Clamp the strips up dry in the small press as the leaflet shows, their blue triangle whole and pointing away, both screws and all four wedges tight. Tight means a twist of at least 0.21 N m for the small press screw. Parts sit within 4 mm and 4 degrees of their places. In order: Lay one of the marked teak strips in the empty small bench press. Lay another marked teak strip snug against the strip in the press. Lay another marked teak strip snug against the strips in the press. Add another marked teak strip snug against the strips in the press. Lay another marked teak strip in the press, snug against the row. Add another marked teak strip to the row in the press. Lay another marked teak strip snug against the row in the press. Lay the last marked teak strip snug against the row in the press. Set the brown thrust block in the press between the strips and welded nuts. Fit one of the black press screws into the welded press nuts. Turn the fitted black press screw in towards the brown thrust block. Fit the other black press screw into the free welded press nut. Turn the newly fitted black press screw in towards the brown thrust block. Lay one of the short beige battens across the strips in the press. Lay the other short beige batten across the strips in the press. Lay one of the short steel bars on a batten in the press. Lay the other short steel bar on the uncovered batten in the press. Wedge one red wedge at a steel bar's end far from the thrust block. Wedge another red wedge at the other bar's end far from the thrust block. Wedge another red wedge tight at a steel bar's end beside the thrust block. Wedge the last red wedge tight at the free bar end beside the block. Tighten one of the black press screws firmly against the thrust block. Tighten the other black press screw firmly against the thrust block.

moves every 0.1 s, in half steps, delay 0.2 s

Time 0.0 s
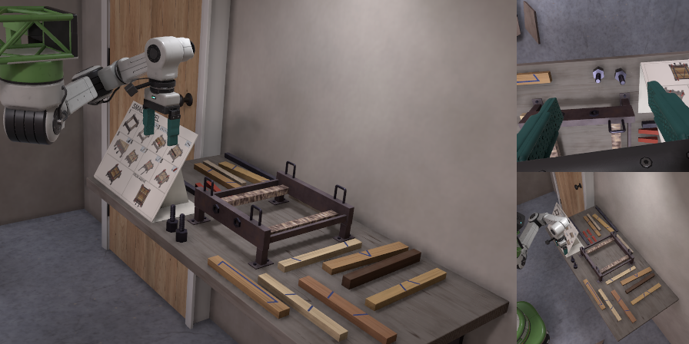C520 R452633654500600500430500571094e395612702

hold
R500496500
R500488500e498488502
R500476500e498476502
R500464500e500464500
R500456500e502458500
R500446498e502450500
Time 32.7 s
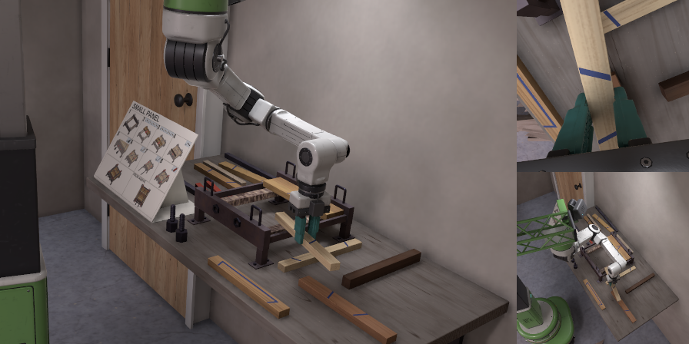C520 R552682617500600500591500541026e504610684

hold
hold
R500498500 B502501504
B508504514
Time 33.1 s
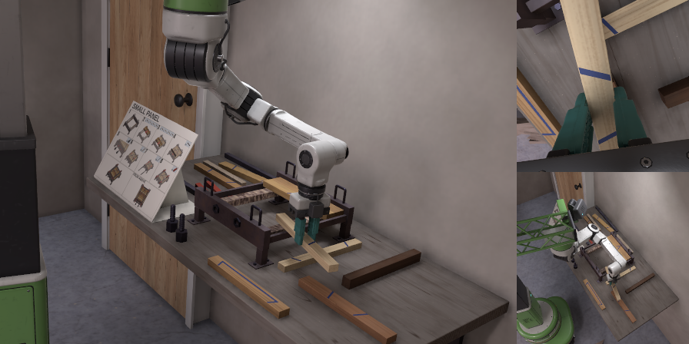C520 R552683618500600500592500540026e504610684

B517509528
B524513540
B529516548
B530517551
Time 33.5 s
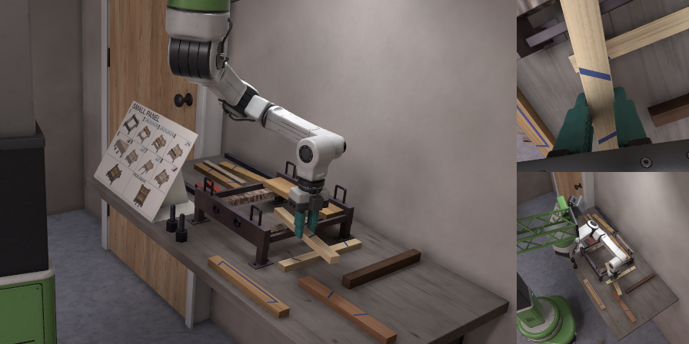C520 R553683636500600500588500547026e499610698

B528516549
B524514542
B518510531
B510505517
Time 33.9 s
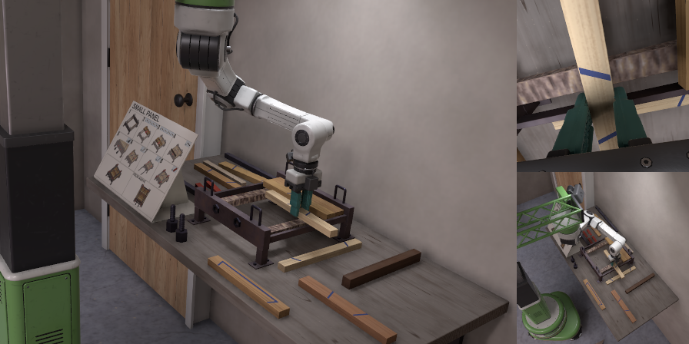C520 R550683669500600500580501560026e488610722

hold
hold
hold
hold
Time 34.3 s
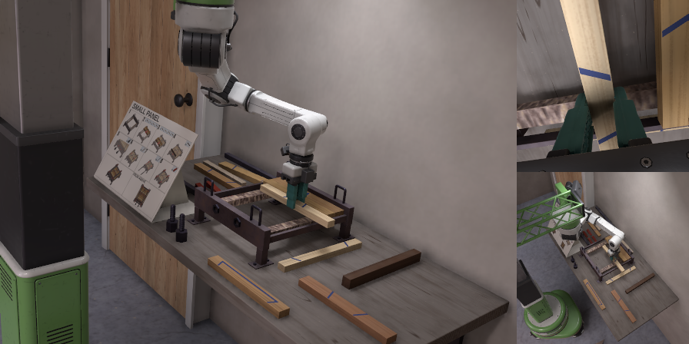C520 R549683675500600500579500562026e486610727

hold
R495496524
R487490551
R481484581
R479484591
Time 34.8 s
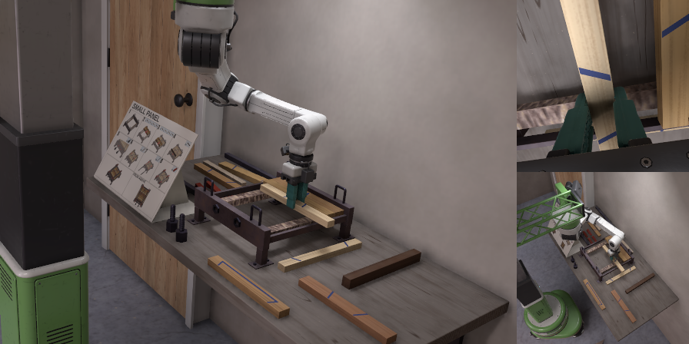C520 R548683679499600500578500562026e482608728

R481496581
R487514559
R492530532
R497538514
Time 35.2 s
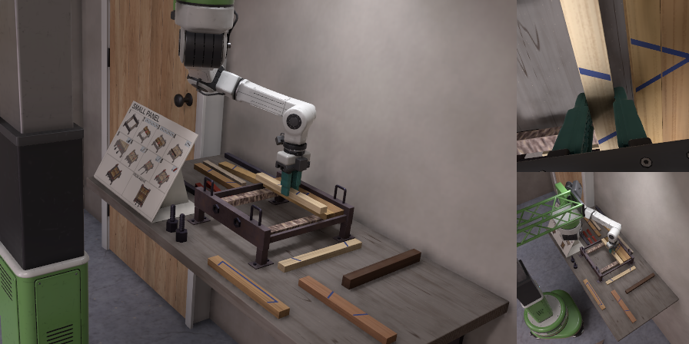C520 R545681694500600500578501562026e473602731

R500540502502500498500
R500536498502500498510
R500522498500500500505
hold
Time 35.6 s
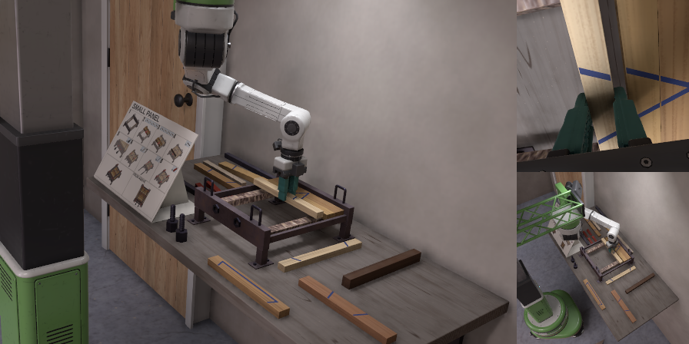C520 R544689698500600500579500562026e471606729

hold
R500498500502500498500
R498496500509500488500
R498492500515500479500
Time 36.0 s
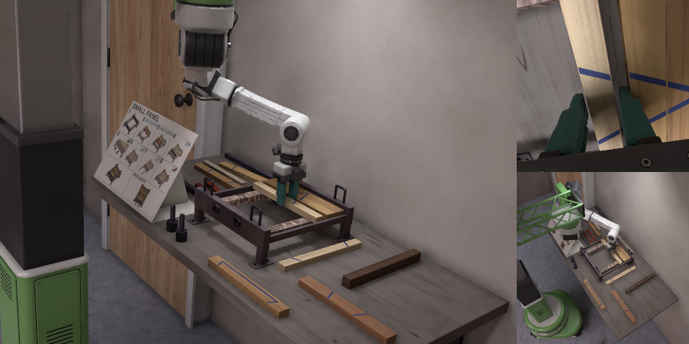C520 R544691698500600500579500562036e472606729

R498488498522500473500
R500486500522500473500
R500488498522500473500
R500488500519500477500
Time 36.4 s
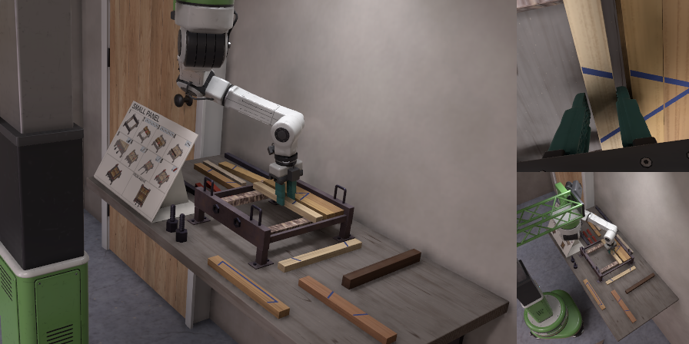C520 R543689698515598512577481561031e464607728

R508492502511500485500
R515496511
R517500515
R515500515
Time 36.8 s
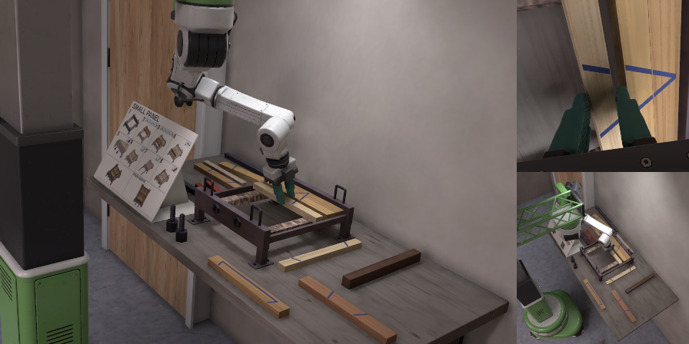C520 R544688698528594522574465558031e460608726

R512500509
hold
hold
R498476498
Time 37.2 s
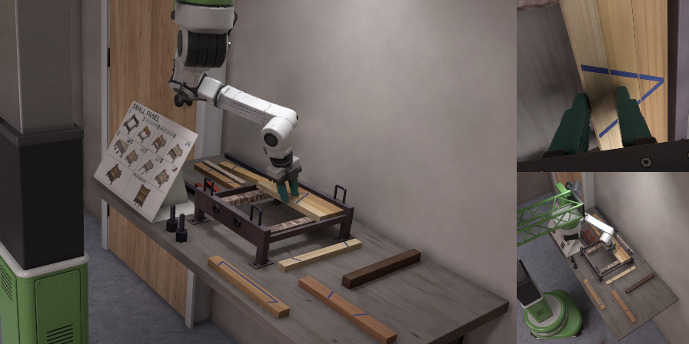C520 R547688701528594522573465558032e462607727

R496454496502502500500
R499440486506518506500
R504442472507538512516
R511454455509552517500
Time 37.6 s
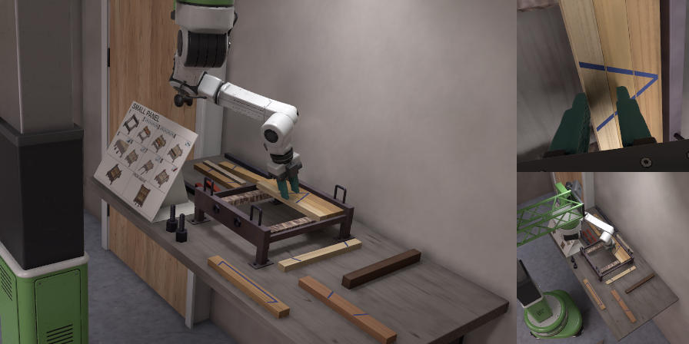C520 R547683700528594522574465557031e461605728

R516472439511558519500
R520488425511560519500
R521496419511562517500
R521502413509562517500
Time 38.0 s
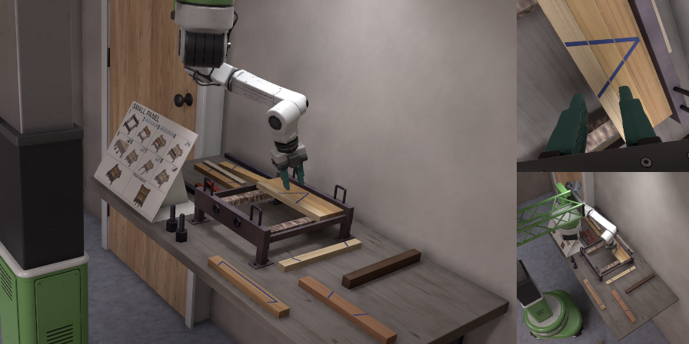C520 R549673690524595519593472522045e480594734

R521508409509562517500
R523512407509560517500
R526516405507560516500
R526518403507562514500
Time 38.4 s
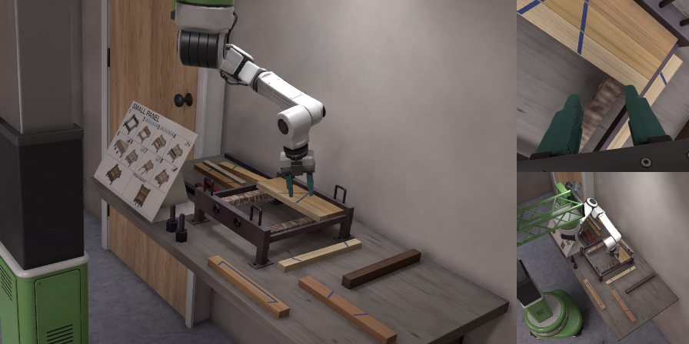C520 R553674674521596516597482482047e499593732

R526520403505562514500
R526522403505562514500
R526524401505562512500
R526526399503562512500
